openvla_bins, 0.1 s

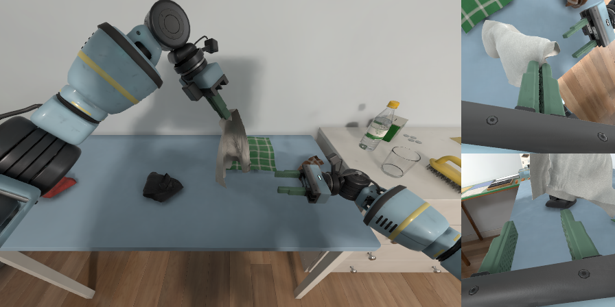R 147 83 517, -100 -3 4, 5 -64 76, 50. L -17 -103 451, 48 61 63, 64 24 -73, 2. Base. Head 0 40. Camera 1339, 0 -77 -64

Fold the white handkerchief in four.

122 133 123 128 137 136 117 128 128 128 128 128 128 0 128 128 128 128 128
